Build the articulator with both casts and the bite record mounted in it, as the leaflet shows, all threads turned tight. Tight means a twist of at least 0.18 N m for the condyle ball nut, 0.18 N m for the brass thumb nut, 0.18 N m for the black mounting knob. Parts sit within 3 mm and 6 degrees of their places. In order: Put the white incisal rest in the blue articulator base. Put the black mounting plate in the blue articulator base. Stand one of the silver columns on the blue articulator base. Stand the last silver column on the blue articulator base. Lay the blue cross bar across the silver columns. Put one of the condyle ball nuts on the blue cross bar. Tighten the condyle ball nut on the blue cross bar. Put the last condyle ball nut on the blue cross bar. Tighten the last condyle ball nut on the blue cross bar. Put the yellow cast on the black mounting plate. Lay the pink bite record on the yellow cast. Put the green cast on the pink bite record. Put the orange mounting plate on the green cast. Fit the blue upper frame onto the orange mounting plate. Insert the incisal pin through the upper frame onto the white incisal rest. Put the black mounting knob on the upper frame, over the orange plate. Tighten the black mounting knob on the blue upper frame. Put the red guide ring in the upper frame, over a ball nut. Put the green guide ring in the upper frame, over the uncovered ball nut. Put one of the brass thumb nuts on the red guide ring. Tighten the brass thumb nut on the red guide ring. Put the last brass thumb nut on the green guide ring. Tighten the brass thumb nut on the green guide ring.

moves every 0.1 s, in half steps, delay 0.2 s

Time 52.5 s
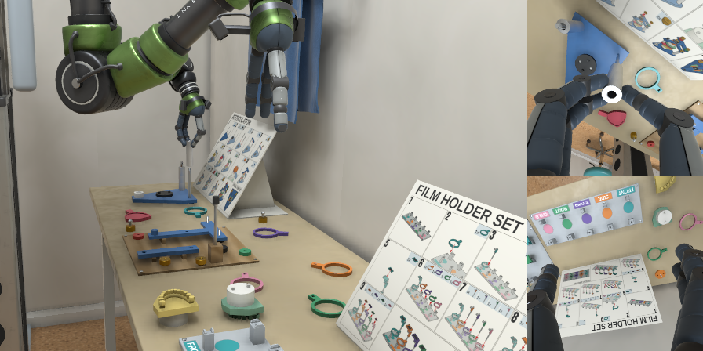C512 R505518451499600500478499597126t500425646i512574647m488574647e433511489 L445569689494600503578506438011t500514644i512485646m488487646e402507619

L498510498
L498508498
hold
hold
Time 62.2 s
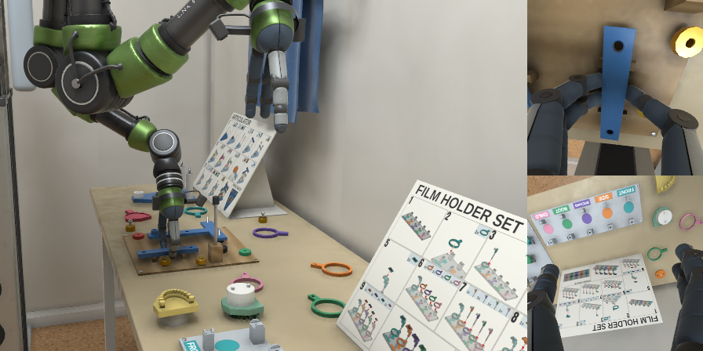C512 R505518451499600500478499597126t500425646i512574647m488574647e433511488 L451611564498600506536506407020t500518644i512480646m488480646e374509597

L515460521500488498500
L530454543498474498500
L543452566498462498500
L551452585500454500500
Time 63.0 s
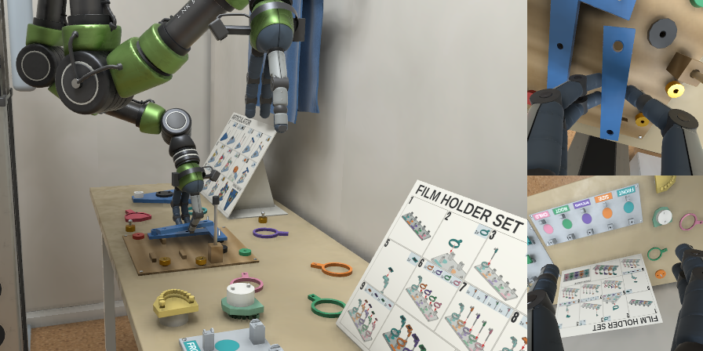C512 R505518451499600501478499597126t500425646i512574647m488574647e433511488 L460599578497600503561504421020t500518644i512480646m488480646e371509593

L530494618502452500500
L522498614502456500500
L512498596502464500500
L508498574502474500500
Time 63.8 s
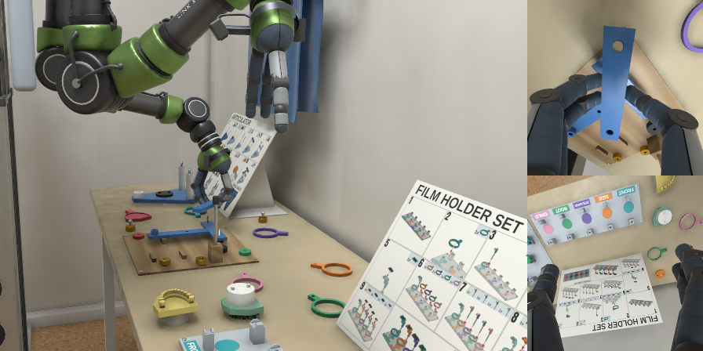C512 R505518451499600500478499597126t500425646i512574647m488574647e433511488 L470595613497600501591503459020t500518644i512480646m488480646e381510588

L498498498502500500500
hold
hold
hold
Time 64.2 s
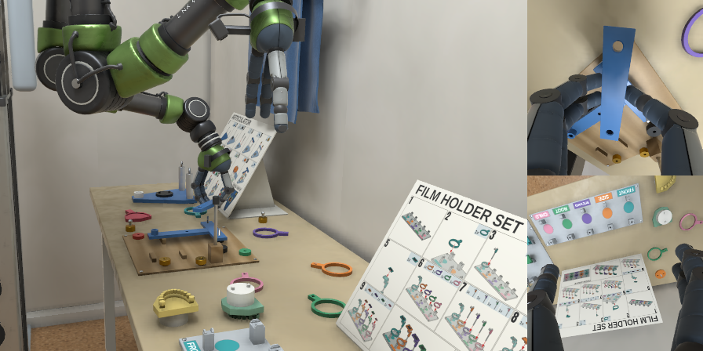C512 R505518451499600500478499597126t500425646i512574647m488574647e433511488 L470595614496600501591504460020t500518644i512480646m488480646e381510588

Lt500483494i500517494m500517494 B497506500
B491516500
B484527500
B478536500
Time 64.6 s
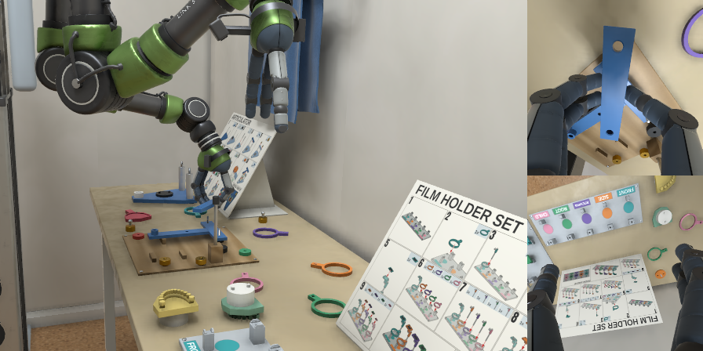C512 R505519451499600501478499597126t500425646i512574647m488574647e433511489 L469595614496600502591504460020t500518644i512480646m488480646e380510588

B473544500
B470550499
B469554499
B468554500
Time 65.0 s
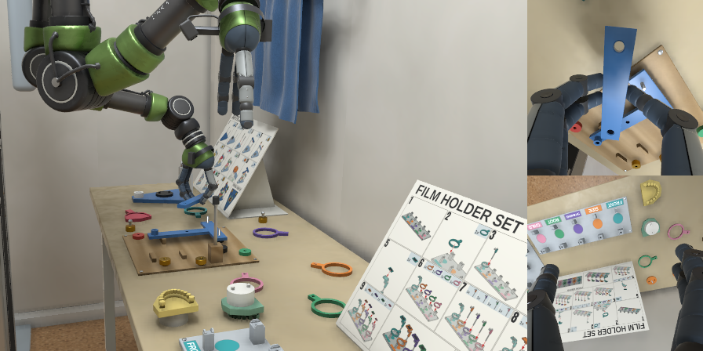C512 R491518462499600501478499597126t500425646i512574647m488574647e418511500 L455595625496600502591504460020t500519644i512481646m488481646e366510599

B469552500
B471549499
B475543499
B479535500
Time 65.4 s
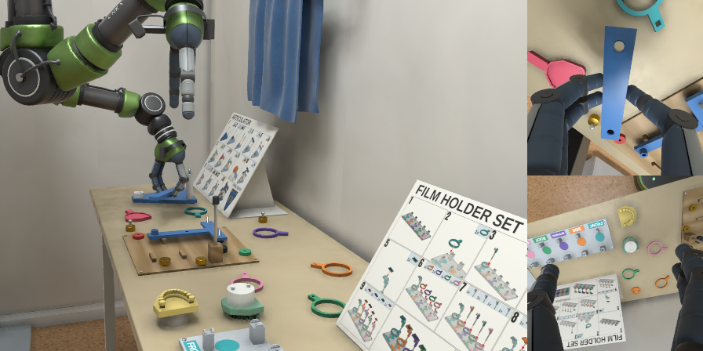C512 R469518479499600500478500597126t500425646i512574647m488574647e398511517 L434595642497600502591504459020t500519644i512481646m488481646e345510616

B485525500
B491515500
hold
hold
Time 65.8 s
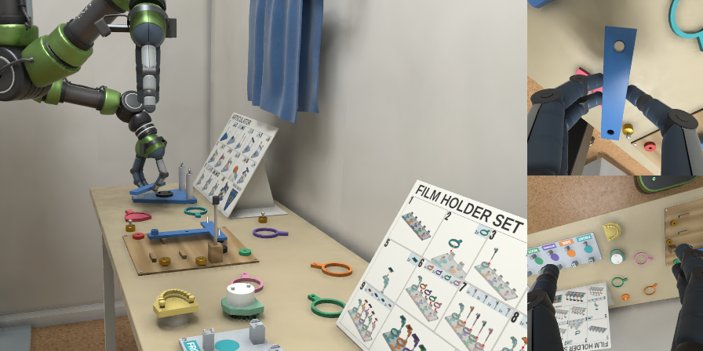C512 R453517491500600500478500598126t500425646i512574647m488574647e383511528 L419595654497600501591503459020t500519644i512481646m488481646e331510627

hold
hold
hold
hold
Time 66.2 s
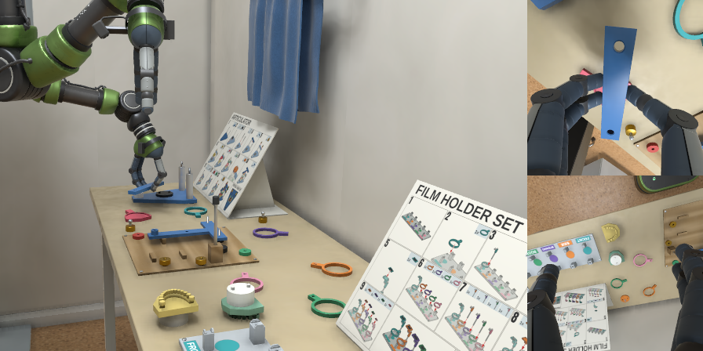C512 R454519491499600501478499598126t500425646i512574647m488574647e382511529 L419595654496600502591504459020t500519644i512481646m488481646e330510628

L502486520500490500500
L515472540500478500500
L528456565500462500500
L535446587500452500500
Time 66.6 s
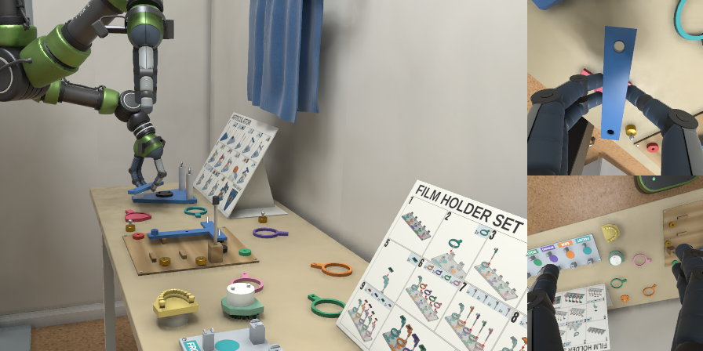C512 R453518491499600500478499598126t500425646i512574647m488574647e382511529 L419595655496600502592504461020t500519644i512481646m488481646e330510628

L538444602500446500500
L540448612500444500500
L542462618500446500500
L545474621500448500500
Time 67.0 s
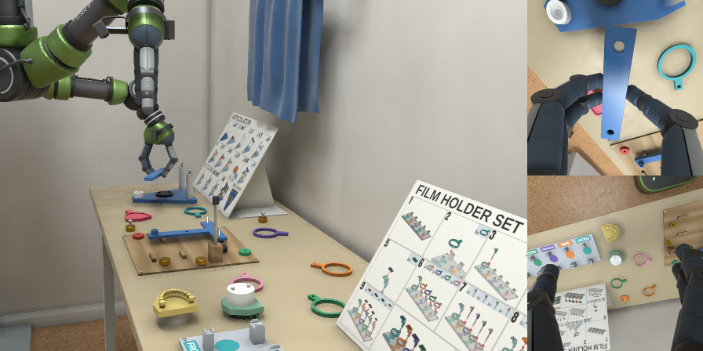C512 R454518491499600501478499598126t500425646i512574647m488574647e382511529 L425587669496600500599504486020t500519644i512481646m488481646e336511630

L544488619500452502500
L543494614502456502500
L534500591502466502500
L524506564502476502500
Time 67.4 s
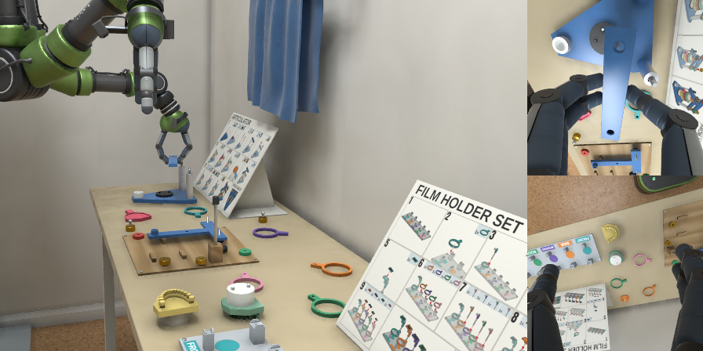C512 R453518491499600500478499598126t500425646i512574647m488574647e382511529 L433582690496600498598504519020t500519644i512481646m488481646e348510639

L511512534
L503514514502494500500
hold
hold
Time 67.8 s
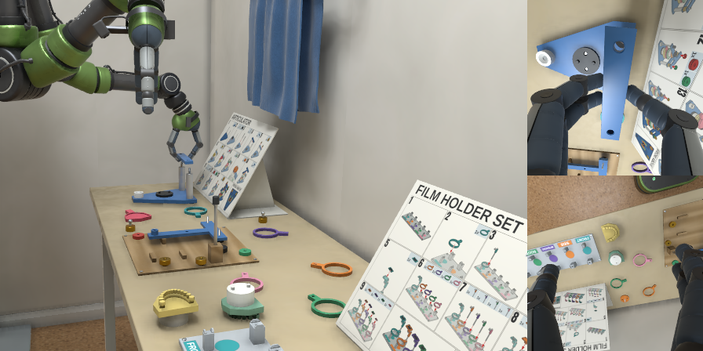C512 R454518491499600500478499598126t500425646i512574647m488574647e382511529 L438583704495600498593505536020t500519644i512481646m488481646e358508646

hold
hold
hold
hold
L500498498
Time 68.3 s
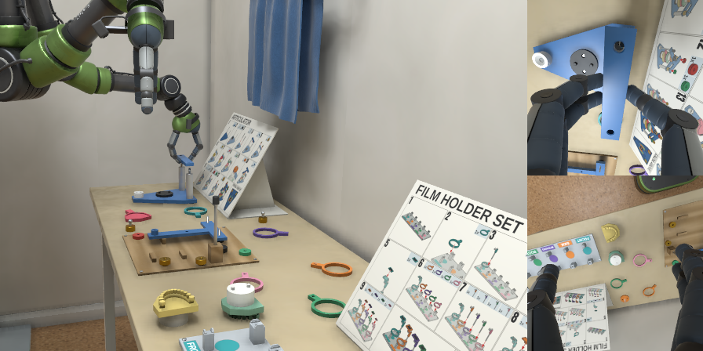C512 R453518491499600500478499598126t500425646i512574647m488574647e382511529 L438584704495600498593505537020t500519644i512481646m488481646e358508647

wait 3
L500506500498500500500
L502512502
L502512502498502502500
L500510502
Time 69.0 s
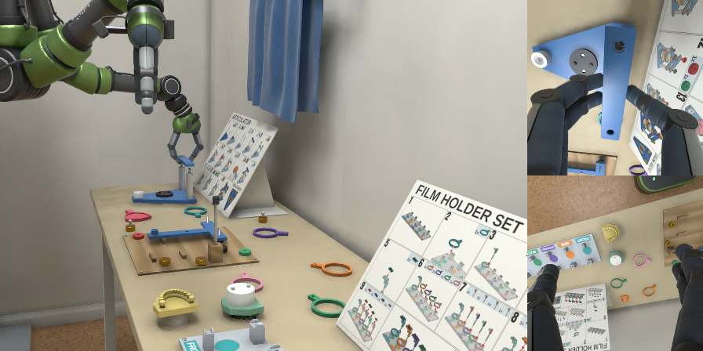C512 R453518491499600500478499598126t500425646i512574647m488574647e382511529 L438585704495600498593505536020t500519644i512481646m488481646e358508647

L498510500
L498510498
L498506498
hold
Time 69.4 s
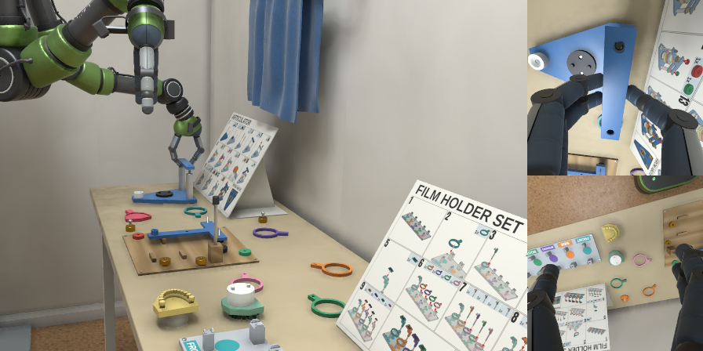C512 R453518491499600500478499598126t500425646i512574647m488574647e382511529 L439587704494600497593507536020t500519644i512481646m488481646e360508648

hold
hold
L498508500
L498516500
L498518498
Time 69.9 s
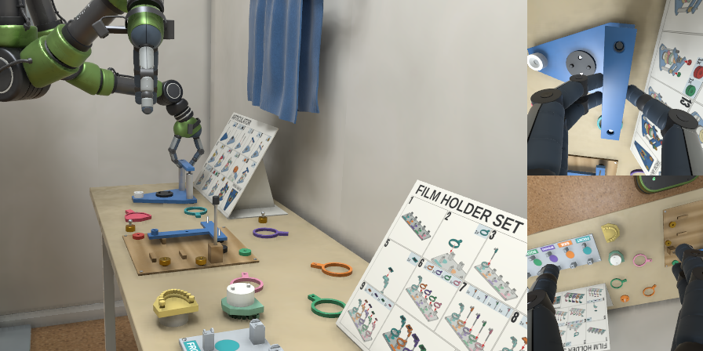C512 R453518491499600500478499598126t500425646i512574647m488574647e382511529 L439588704494600497593507536020t500519644i512481646m488481646e360508648

L498514498
hold
hold
L498502498
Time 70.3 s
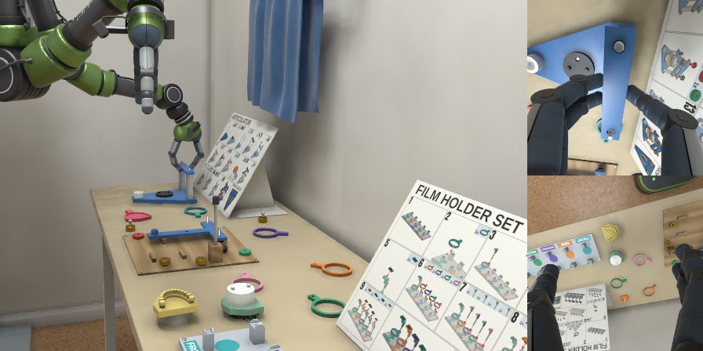C512 R453518491499600500478499598126t500425646i512574647m488574647e382511529 L439591704494600497593507536020t500519644i512481646m488481646e361507649

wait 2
Lt500487496i500512496m500513496
Lt500496499i500504499m500504499
Lt500501500i500499500m500499500
Lt500502500i500498500m500498500
Lt500503500i500497500m500497500
L498500500t500504500i500496500m500496500
Lt500507500i500494500m500494500
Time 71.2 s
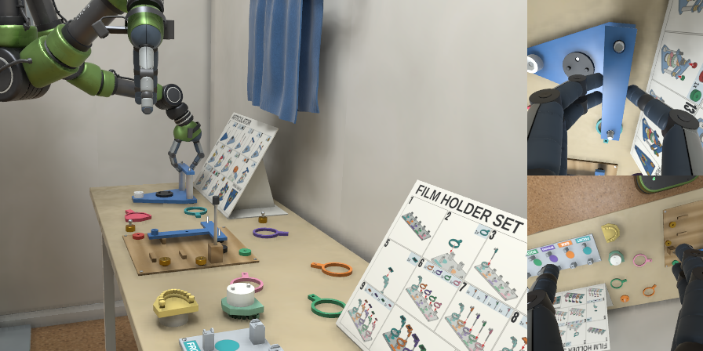C512 R453518491499600500478499598126t500425646i512574647m488574647e382511529 L439591704494600497593506536024t500521645i512479646m488480646e361507649

Li500495500m500495500
Li500496500m500496500
hold
hold
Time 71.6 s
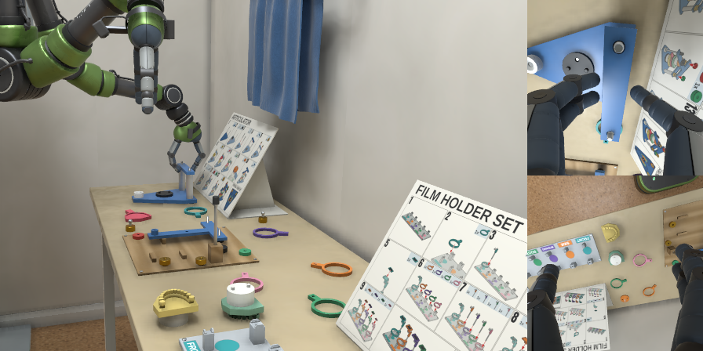C512 R453518491499600500478499598126t500425646i512574647m488574647e382511529 L439592704494600497593507536036t500527645i512474646m488474646e361507649

hold
L500478498
L499456496
L495442485500504498500
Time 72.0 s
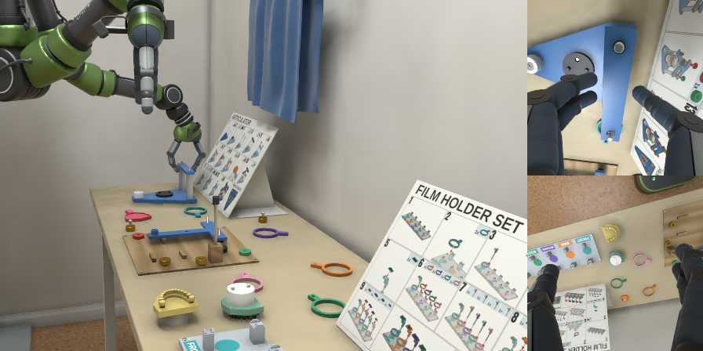C512 R453518491499600500478499598126t500425646i512574647m488574647e382511529 L439592704494600497593507536039t500528645i512472646m488472646e361507649

L489440466500508498500
L479456431500516500500
L473472402500524500500
L468486382500530500500
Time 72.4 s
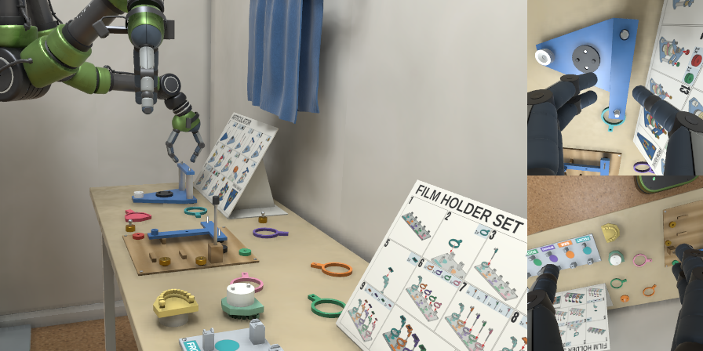C512 R453518491499600500478499598126t500425646i512574647m488574647e382511529 L438582701495600498594506533039t500529645i512472646m488472646e357509646

L467490376500534498500
L467490374500536498500
L465492377500538498500
L465496377500540500500
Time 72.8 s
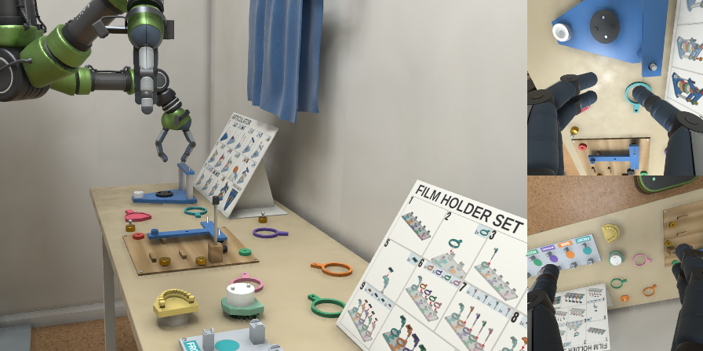C512 R453518491499600500478499598126t500425646i512574647m488574647e382511529 L433579680495600499599505515039t500529645i512472646m488472646e346511636

L465502377498542500500
L468514378498544500500
L468526380498546498500
L469538384498548498500
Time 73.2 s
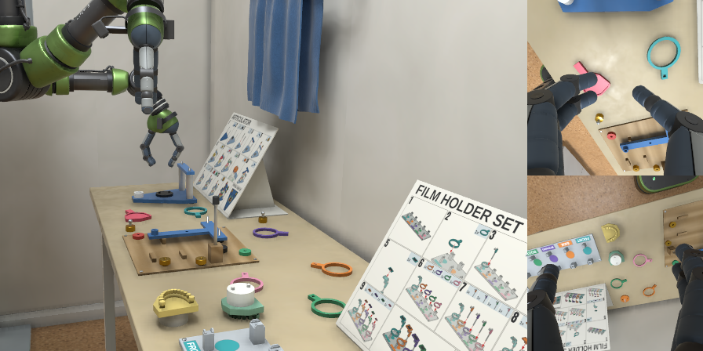C512 R453518491499600500478499598126t500425646i512574647m488574647e382511529 L427578658495600501599505490039t500529645i512472646m488472646e333511630

L467546386498550500500
L467552386498552500500
L470554388498554500500
L471554392498552500500
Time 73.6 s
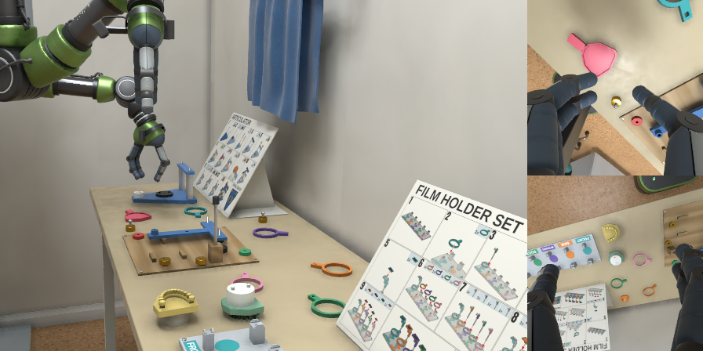C512 R453518491499600500478499598126t500425646i512574647m488574647e382511529 L421585637496600503592505460039t500529645i512472646m488472646e325510630

L473550402498548500500
L480548427498536500500
L488542455498522498500
L493530479
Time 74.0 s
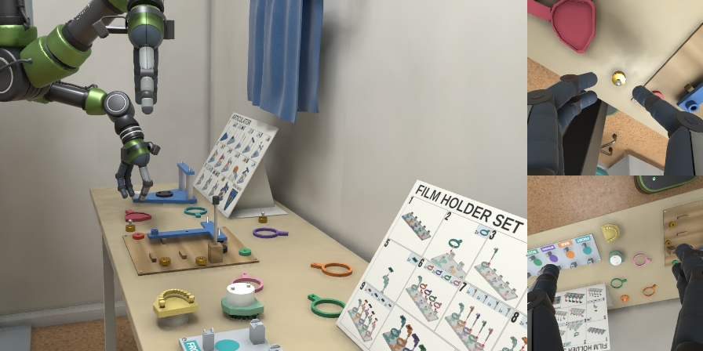C512 R453518491499600500478499598126t500425646i512574647m488574647e382511529 L416595618496600504575506434039t500529645i512472646m488472646e324510634

hold
hold
hold
L497518503500502502500
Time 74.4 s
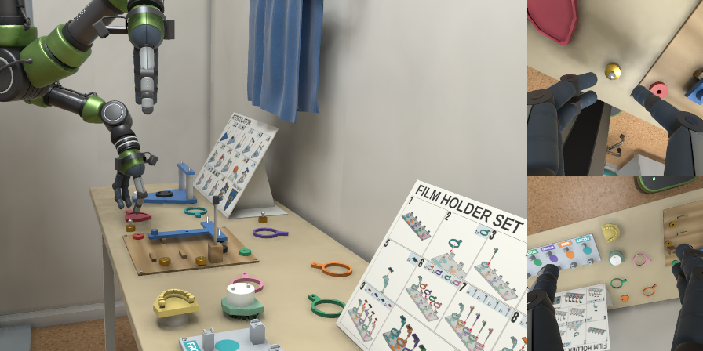C512 R454518491499600500478499598126t500425646i512574647m488574647e382511529 L415599614497600504571505429039t500529645i512472646m488472646e326510635

L497538505
L497556505
L497560503
L498552502
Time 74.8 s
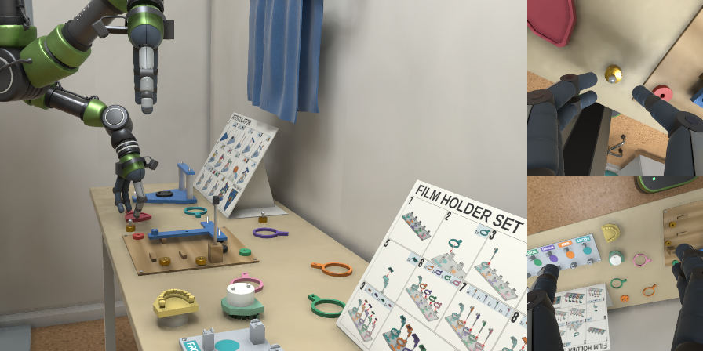C512 R453518491499600500478499598126t500425646i512574647m488574647e382511529 L415604614496600504570506429039t500529645i512472646m488472646e327510634

L496538501
L498520500
hold
hold
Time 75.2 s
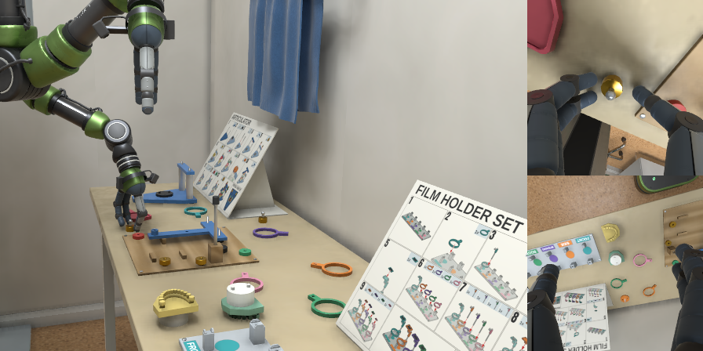C512 R454518491499600500478499598126t500425646i512574647m488574647e382511529 L415613615496600504570506429039t500529645i512472646m488472646e332511634

hold
Lt500497500i500504500m500503500
L498500500t500489500i500511500m500511500
Li500511500m500511500
Lt500497500i500502500m500502500
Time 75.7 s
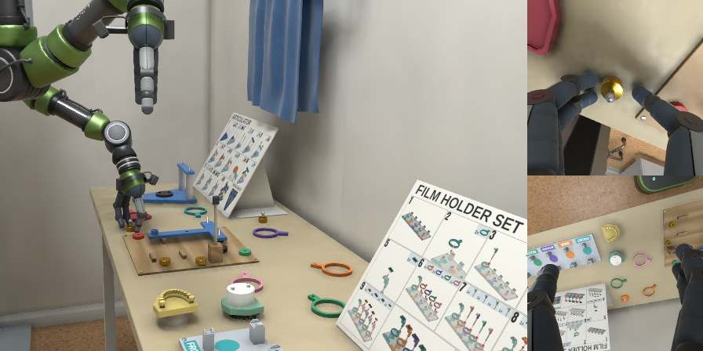C512 R453518491499600500478499598126t500425646i512574647m488574647e382511529 L415613615496600504570506429036t500527645i512474646m488474646e332511634

Lt500490496i500508497m500508497
Lt500481491i500516494m500515494
L498496500t500476489i500520493m500520493
L498486500
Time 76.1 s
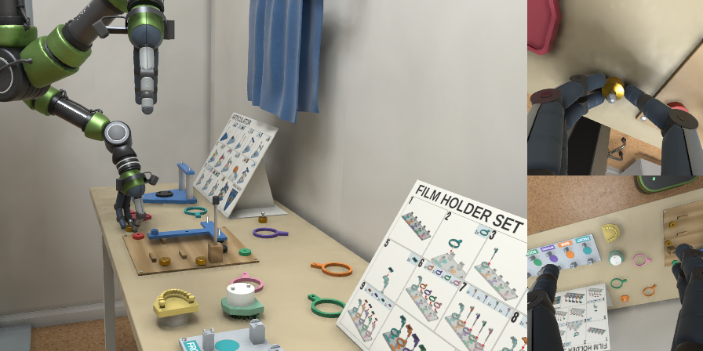C512 R453518491499600500478499598126t500425646i512574647m488574647e382511529 L415613615496600504570506429018t500517644i512482645m488482645e332511634

L499472504500498500500
L505458522500488500500t500480491i500518493
L512448545500478498500
L519438570500466498500
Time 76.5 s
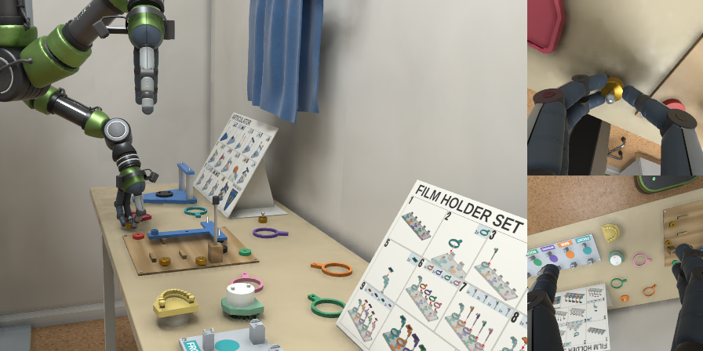C512 R454518491499600500478499598126t500425646i512574647m488574647e382511529 L415610615496600504570506429015t500515643i512483646m488483646e331511634

L523432587500456498500
L525428597500452500500
L525428599502452500500
L524430601502454500500
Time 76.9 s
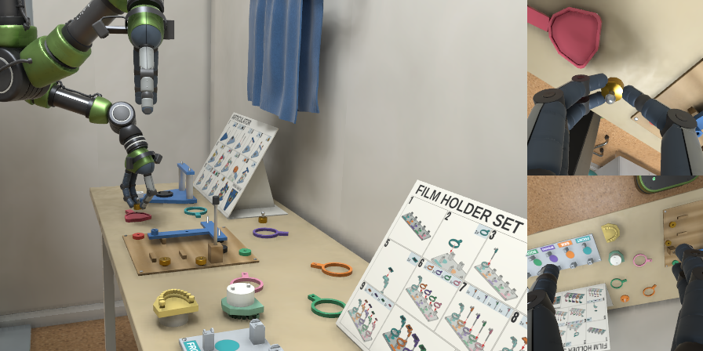C512 R453518491499600501478499598126t500425646i512574647m488574647e382511529 L419599628496600502584504446015t500516643i512483646m488483646e327510632

L524432603502454500500
L523436608502454500500
L524442609502454500500
L525458615502456500500
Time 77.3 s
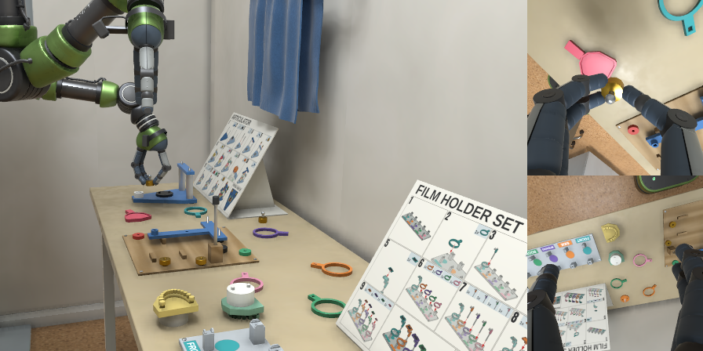C512 R453518491499600501478499598126t500425646i512574647m488574647e382511529 L424587646496600501596504473015t500516643i512483646m488483646e327510630

L523472618502458502500
L522486622502460502500m500519492
L521494624500464502500
L519498625500466500500
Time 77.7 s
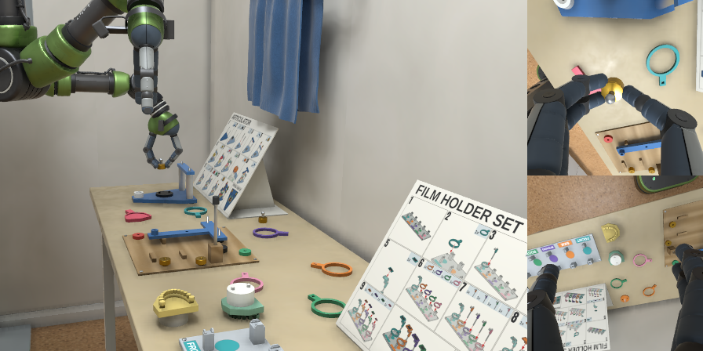C512 R453518491499600501478499598126t500425646i512574647m488574647e382511529 L428580666496600500600504499015t500516643i512483646m488483646e334511630

L519498625502466500500
L516498623502468500500
L514498624502470502500
L512498620500472502500
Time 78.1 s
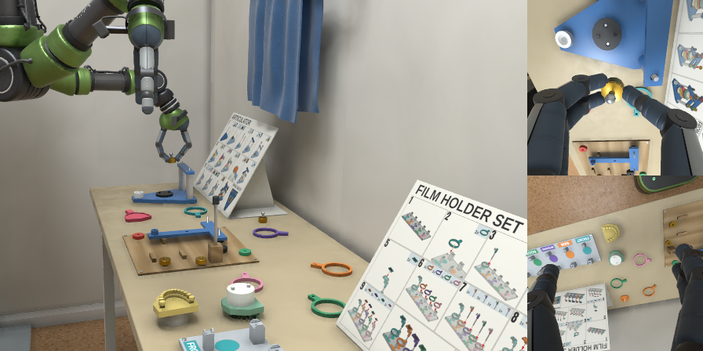C512 R453518491499600500478499598126t500425646i512574647m488574647e382511529 L432580689496600498598505521015t500516643i512483646m488483646e345511636

L510498612500474502500
L507502589502480500500
L503506563502486500500
L499512533
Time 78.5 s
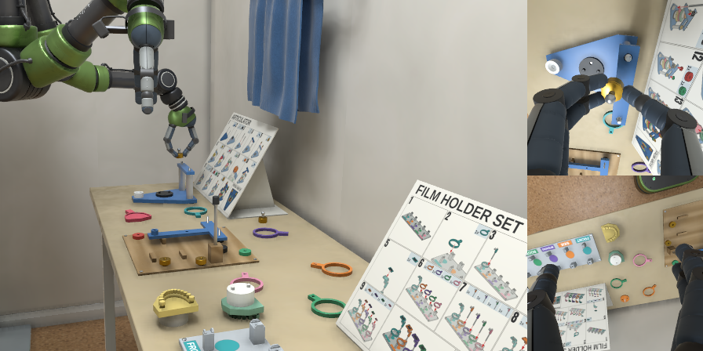C512 R453518491499600500478499598126t500425646i512574647m488574647e382511529 L434580710495600497593506537015t500516643i512483646m488483646e356509647

L499512513
L498510500
hold
hold
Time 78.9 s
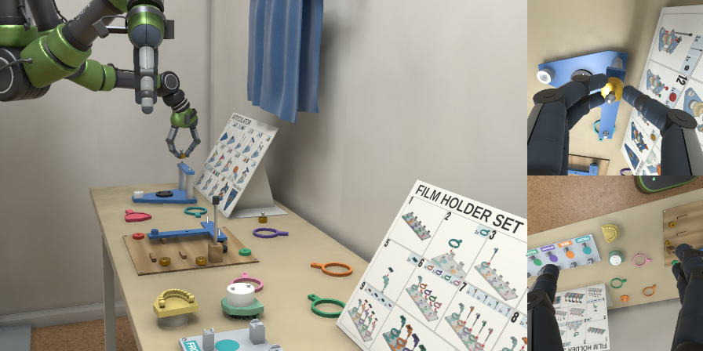C512 R453518491499600500478499598126t500425646i512574647m488574647e382511529 L435582716495600497591505542015t500516643i512483646m488483646e360507652

Lt500481492i500519492m500520492
hold
hold
L500502500
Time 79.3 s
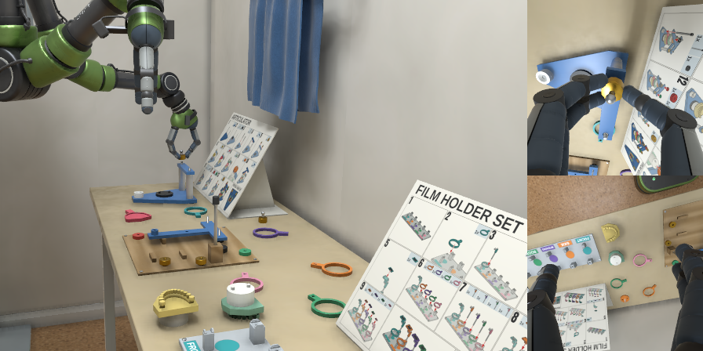C512 R453518491499600500478499598126t500425646i512574647m488574647e382511529 L435583716495600498591505542015t500516643i512484646m488483646e360507652

L500508502500498502500t500481492i500517493m500518492
L500510502
L500510500
L500510500t500482493i500516494m500517493
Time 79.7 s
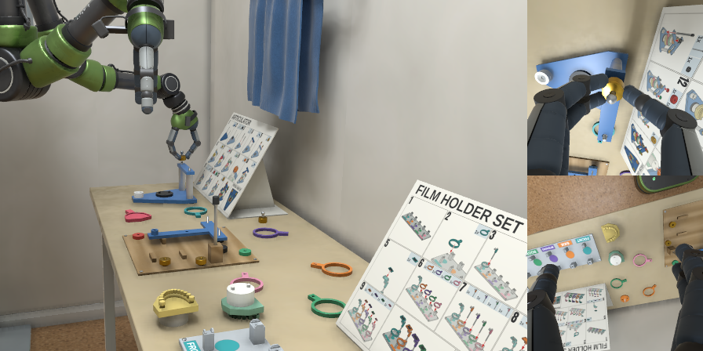C512 R453518491499600500478499598126t500425646i512574647m488574647e382511529 L435584716495600498591506542015t500516644i512484646m488483646e361507652

L498510498
L498510498m500516493
Lt500483493i500515494
hold
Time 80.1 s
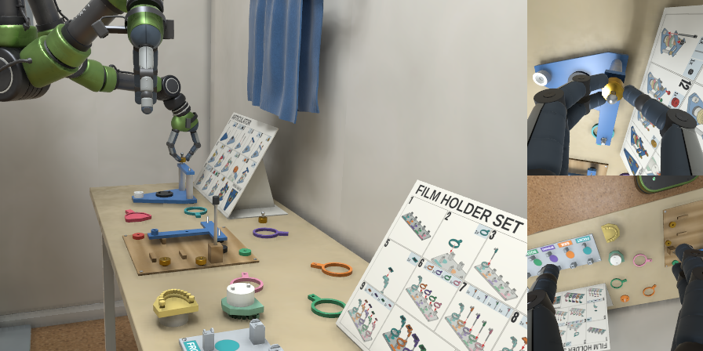C512 R453518491499600501478499598126t500425646i512574647m488574647e382511529 L435585716494600498590506542016t500517644i512484646m488484646e361506653

hold
L502502500500540500500
L503502497498580500500
L505504497498610498500
L503502495498624498500
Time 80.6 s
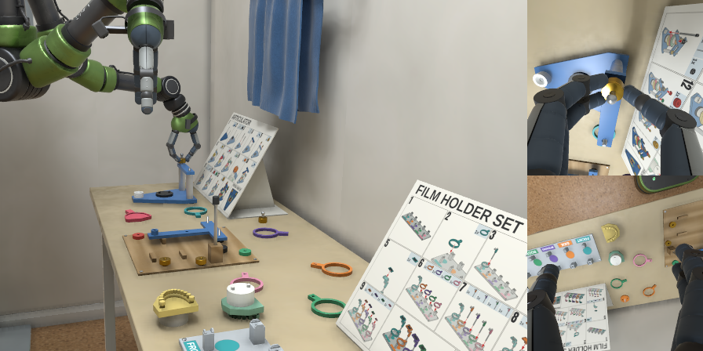C512 R453518491499600501478499598126t500425646i512574647m488574647e382511529 L435586716494600498593507537016t500516644i512484646m488483645e362506653

L503502493500630498500
L501502494500632498500
L501502494498632498500
L498502492496634499500
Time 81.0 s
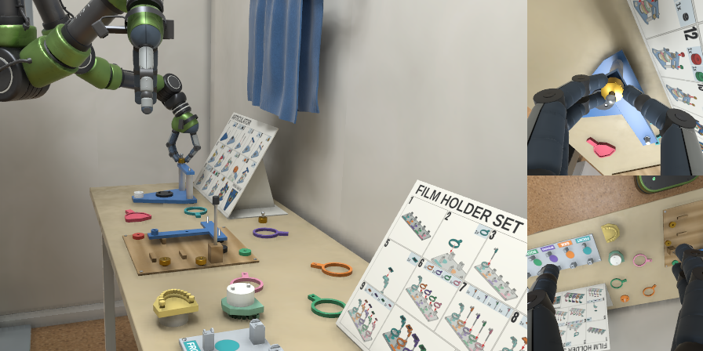C512 R453518491499600500478499598126t500425646i512574647m488574647e382511529 L435586715493600503594508467016t500516644i512483646m488483645e366503660

L496502493496634499500i500516493m500518493
L494502493496634501500
L495502495498632500500
L493502495498632500500
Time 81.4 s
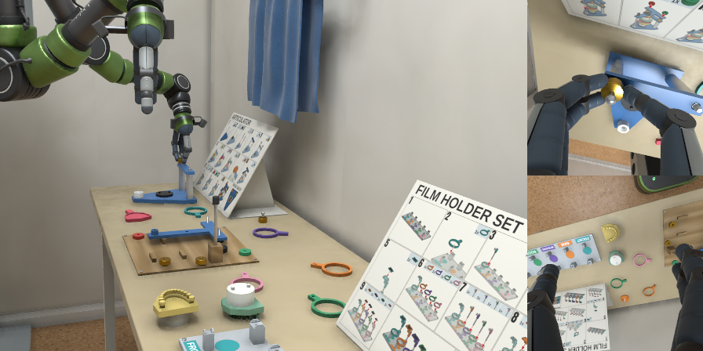C512 R453518491499600500478499598126t500425646i512574647m488574647e382511529 L435586715497600507541507409015t500516644i512484646m488483645e374497669

L493502497498632502500t500482492i500517493
L493502497498634502500
L492500500498634502500
L492502500498632502500
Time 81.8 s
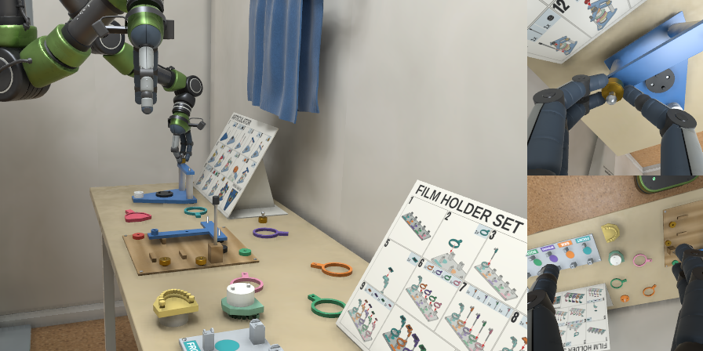C512 R453518491499600500478499598126t500425646i512574647m488574647e382511529 L434586715503600507462507408015t500516644i512484645m488483645e384489674

L492502502500632502500
L495502503500632502500
L495502503500632502500
L497502505500632502500
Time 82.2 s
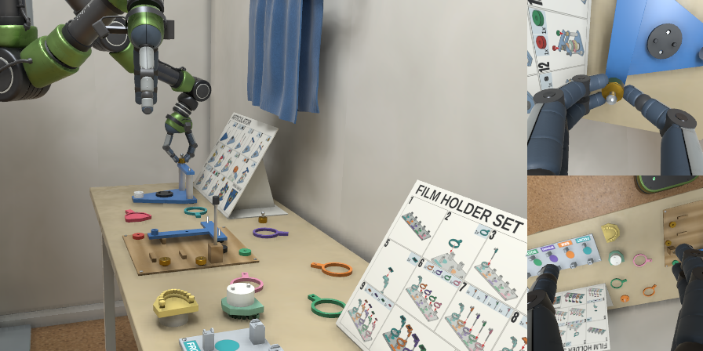C512 R453518491499600500478499598126t500425646i512574647m488574647e382511529 L433586715507600502407507465015t500516644i512484645m488483645e387489672

L497502505502634502500
L499502506502634502500
L499502506502632500500
L501502506502632500500
